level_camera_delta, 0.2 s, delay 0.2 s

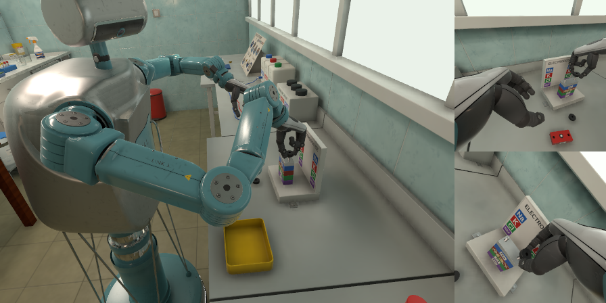R 164 414 668, 0 100 0, 93 0 36, 9, tips 15 29 124, 16 63 125, 7 44 67. L 47 371 885, 5 76 -64, -100 0 -7, 43, tips 15 -18 124, 21 -75 126, 4 -76 125. Base. Camera 561, -3 51 86, 100 6 0

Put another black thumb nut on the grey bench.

R500495500500493500491t501515496i502484495m500501497 L500500500500500500501t500500500i500500500m500500500 B500500500
